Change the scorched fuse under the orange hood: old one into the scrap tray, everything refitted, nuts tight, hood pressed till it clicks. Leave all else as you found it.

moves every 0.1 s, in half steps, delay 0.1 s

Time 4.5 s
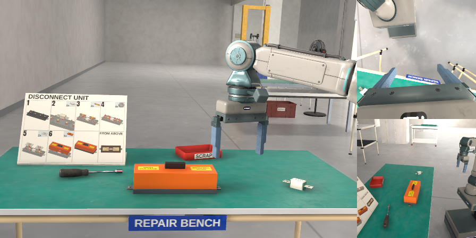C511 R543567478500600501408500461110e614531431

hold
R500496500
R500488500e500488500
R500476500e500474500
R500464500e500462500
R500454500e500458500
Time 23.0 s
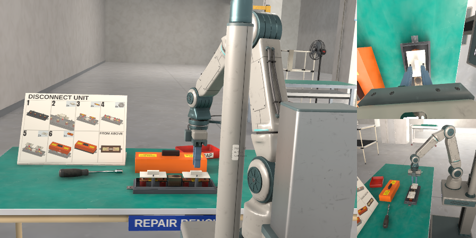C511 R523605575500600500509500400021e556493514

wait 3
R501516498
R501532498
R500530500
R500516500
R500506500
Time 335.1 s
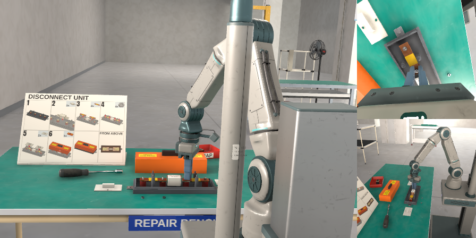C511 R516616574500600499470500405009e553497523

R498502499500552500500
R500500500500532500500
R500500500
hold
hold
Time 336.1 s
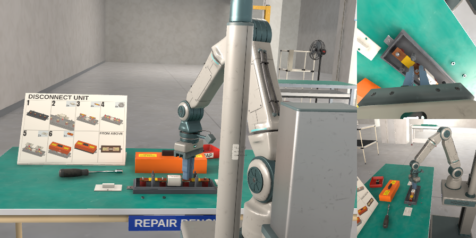C511 R516615574500600500442500418013e551496522

R491456489500490500500
R475460471500478500500
R453472447500458500500
R437488429500444500500
R430496422500438500500
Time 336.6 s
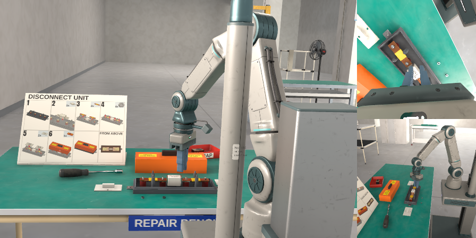C511 R509607566500600500462500407016e553493515

R436512427500442500500
R448532440500452500500
R466548460499468502500
R484550481
R497538495
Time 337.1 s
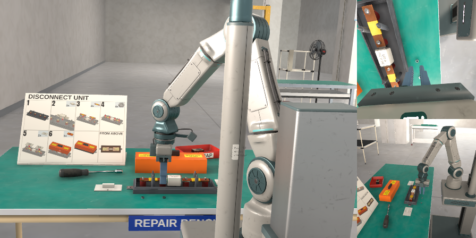C511 R496614551500600500503500400016e548494514

R500524500500500500500
R500514500
hold
R502502501
hold
hold
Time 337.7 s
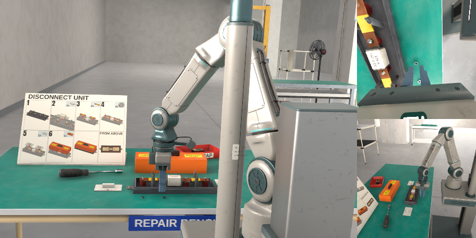C511 R496619551500600500503500400016e545496518

hold
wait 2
R501518498
R501534498
R501532498
R500516500
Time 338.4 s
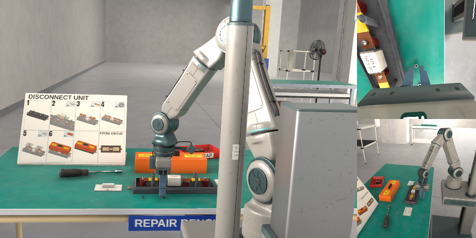C511 R496623551500600500503500400016e544497520

R501506498
R500504500
hold
hold
R500500500500500500484
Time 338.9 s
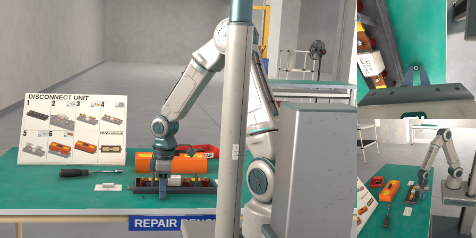C511 R496625551500600500503500400016e542498521

hold
hold
hold
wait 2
R500494500
R500486500
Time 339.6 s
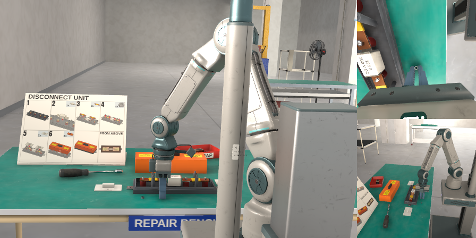C511 R496625551500600500503500400009e542498521

R500464500
R500442503500496500500
R498424521500484500500
R497422544500466500500
R492448572500442500500
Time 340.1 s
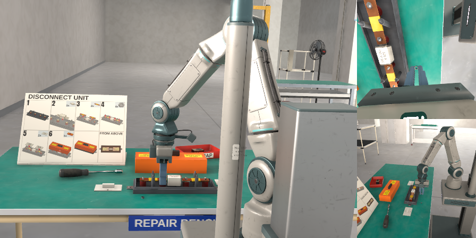C511 R496611553500600500511500401009e547495515

R490482589500428500500
R492508580500436500500
R495518556500456500500
R498516527502478501500
R499514510502492501500
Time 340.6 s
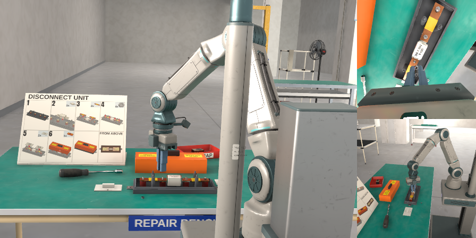C511 R494609571500600499557499418009e549499526

R500510500
hold
R500502500
hold
hold
hold
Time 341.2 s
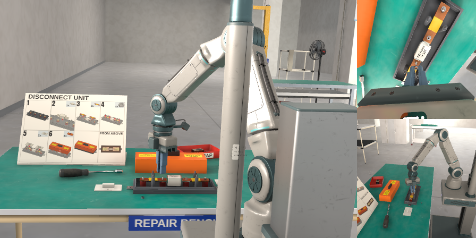C511 R494611572500600500558500419009e548499527

hold
R502508501
R503516503
R503518503
R502516501
R500512500
R500508500
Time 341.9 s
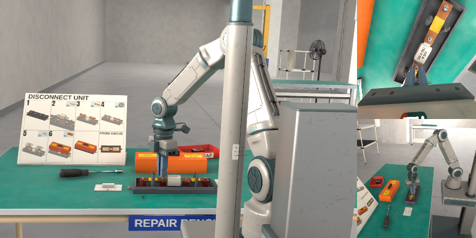C511 R494614572500600500558500419009e547501529

R500506500
R501506498
hold
R502502501
hold
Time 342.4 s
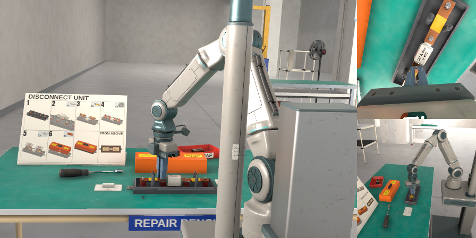C511 R494616572500600500558500419009e547501530

hold
R500502503500544500500
R499500504498588499500
R499500504500608497500
R500500506500608497500
R500500506500608500500
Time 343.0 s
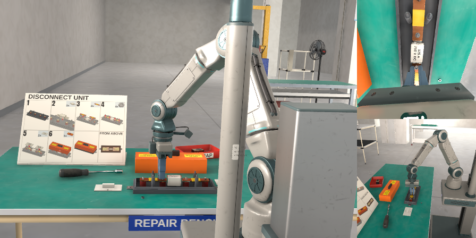C511 R494616572500600500512500401009e544501528

R502500507500608500500
R503500505500608500500
R503500505501602498500
R503500505501566498500
hold
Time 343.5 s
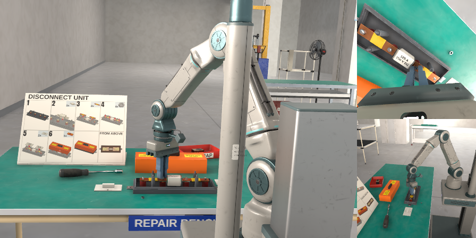C511 R494616574500600500425500433009e539501524

R502500501500504500500
hold
R502500501500500500510
R502500501500500500504
R506500505500492500500
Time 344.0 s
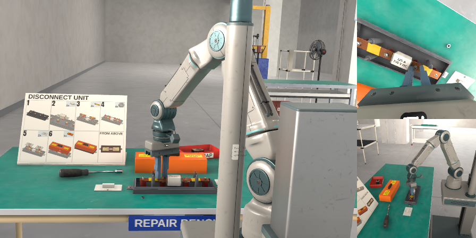C511 R494616573500600500418500442016e538501524

R499500502500454500500
R494498500500414500500
R496498499502392501500
R496498492502388501500
R501500490500388500500e515500507
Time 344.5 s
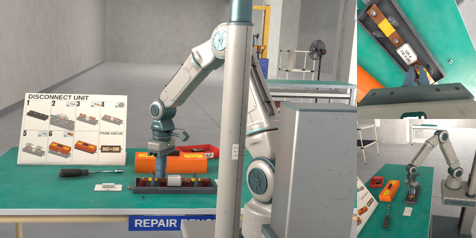C511 R493616574500600500465500406013e541501526

R502500491500388500500
R505500494500388500500
R505498494500388500500
R504500495500390500500
R504500495499396502500
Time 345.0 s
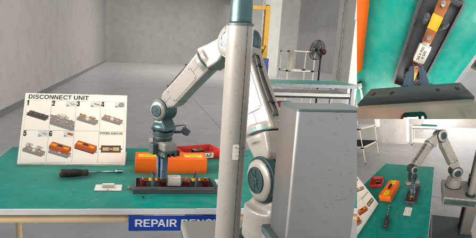C511 R494615572501600500561500421013e546501529

R504500498499424502500
R506500502502458501487
R505500504502484501500
R505500504500496500500
hold
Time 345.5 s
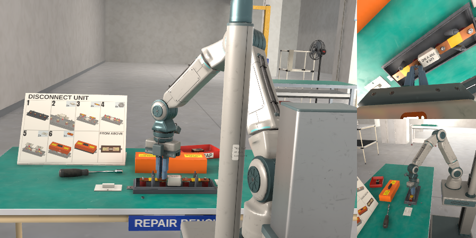C511 R494615571500600500591500459009e550501532

R502500504501508498500
R500500506501548498500
R499500507501590498500
R498500509501614498500
R501500508501620498500
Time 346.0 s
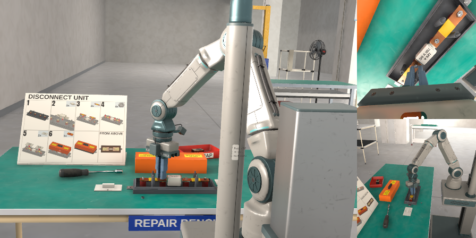C511 R493615571500600500567500426009e548501530

R502500510500620497500
R505500510500618497500
R506500508500618497500
R508500506500620497500
R509500505500620497500
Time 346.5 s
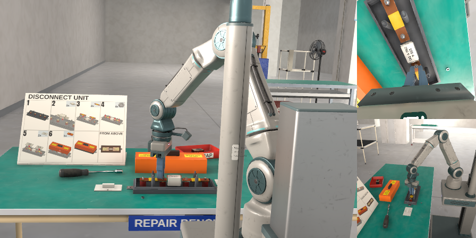C511 R493615573499600500469500405009e542501526

R510500503500612497500
R509500502498572499500
R507500498498530499500
hold
hold
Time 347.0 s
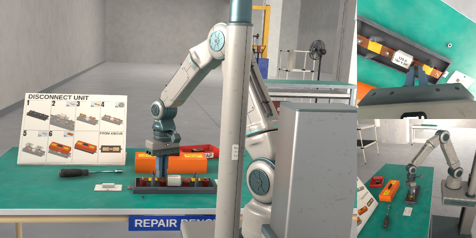C511 R494615574499600500419500441009e539501524

R505500497500502497510
R505500497500502497504
R506500500498494499500
R503500500498458499500
R494500500500418500500
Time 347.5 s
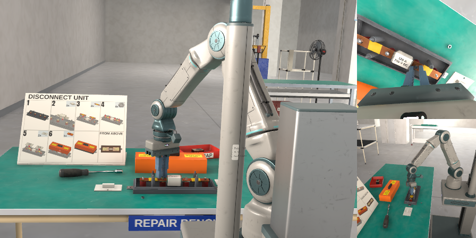C511 R494616574500600500422500437012e538501524

R493500499500396500500
R497500495500390500500
R499498492502388501500
R505498491502390501500
R506500492500390500500
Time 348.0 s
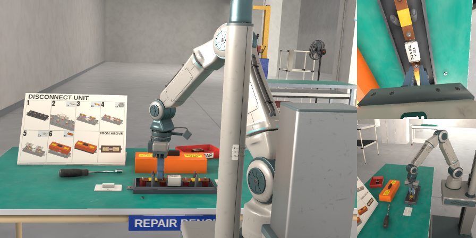C511 R493615573500600500506500400013e543501527

R505500494500390500500
R505500497499388502500
R505498497499394502500e519500511
R505500497500424500500
R504500501503458500487
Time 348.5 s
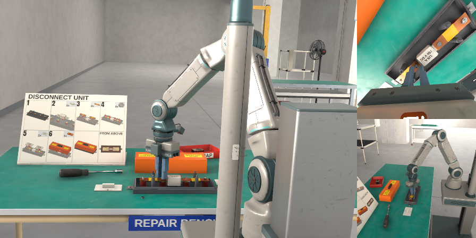C511 R494615571500600499585500448013e549501531

R506500502500484500500
R505500504500496500500
hold
R502500504501508498500
R500500506501548498500
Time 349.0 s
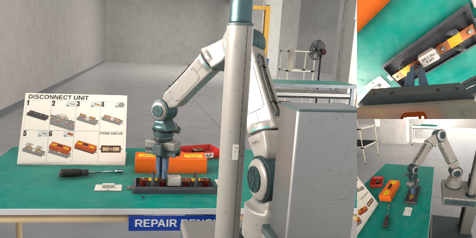C511 R494615571500600500591500459009e549501531

R499500507501592498500
R499500510501614498500
R499500510501618498500
R502502510501620498500
R502502510500620497500
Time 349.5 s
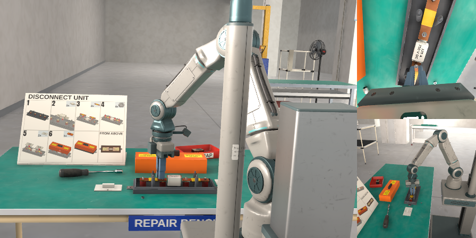C511 R493615572500600500531500405009e545501529

R505502510498618499500
R506502508498618499500
R508502506500620497500
R509502505500612497500
R506502502501572498500
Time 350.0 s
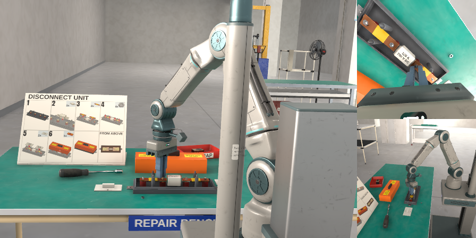C511 R493615574500600500433500426009e540501525

R504500501500530500500
hold
hold
R501500498500502497510
R504500498500502497504
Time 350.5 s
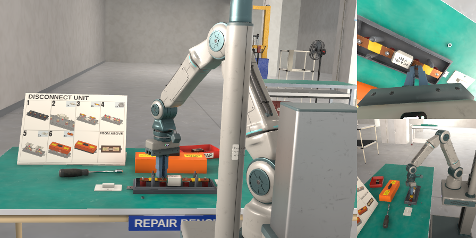C511 R494615574499600500419500441009e538501524

R501500498500494500500
R500500500500458500500
R496500499500418500500
R494500498500394500500
R497500495500390500500
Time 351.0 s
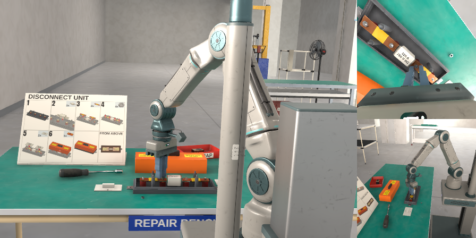C511 R493616574500600500448500415013e539501525

R499500492500390500500
R502500491499390502500
R506500492499388502500
R508500494502388501500
R507500495502390501500
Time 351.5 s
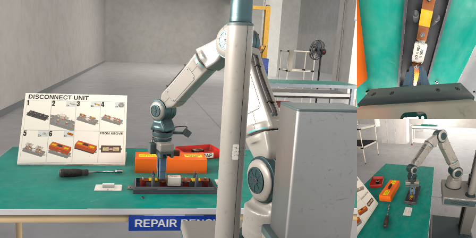C511 R494616572500600500544499410013e545501529

R504498495502396501500
R504500498500424500500
R504500501500458500487
R505500504500482500500
hold
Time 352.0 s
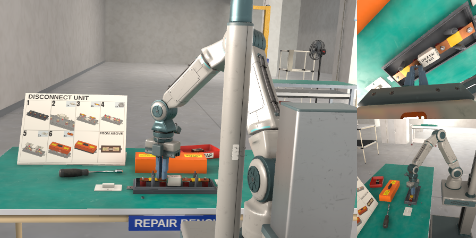C511 R494616571500600500591500458009e550502532

hold
R502500504500510500500
R500500506500548500500
R499500507501592498500
R498500509501614498500
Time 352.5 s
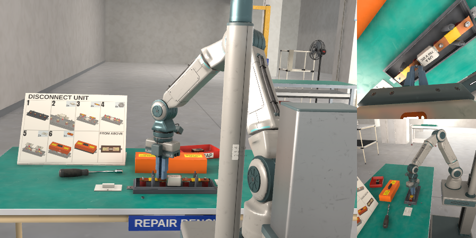C511 R494616571500600499581500441009e549501532

R499500510500618497500
R502500510500620497500
R502500510500620497500
R505500510501620498500
R506500508501618498500
